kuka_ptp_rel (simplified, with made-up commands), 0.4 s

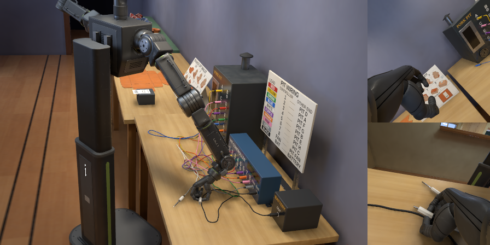R joints -4 57 -48 38 85 -74 -156, 22 -599 -2, -36 -35 -86, -69 72 0, 4, tips 15 26 90, 16 48 91, 6 37 59, -8 34 53, -18 33 48. L joints 24 107 -53 135 21 -7 63, 400 298 353, 29 -17 -94, -82 47 -34, 13, tips 14 -22 90, 14 -58 92, 5 -37 62, -8 -34 55, -18 -33 50. Torso joints 931. Base. Camera -1005 -1518 994, 64 65 -42, 73 -68 5

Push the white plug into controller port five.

R: GRIP(0.0)
R: SET_middle({middle_x 0.0, middle_y 0.0, middle_z -1.3})
R: SET_ring({ring_x 0.0, ring_y 0.0, ring_z -1.3})
R: SET_little({little_x -0.1, little_y 0.5, little_z -1.1})
L: GRIP(13.4)
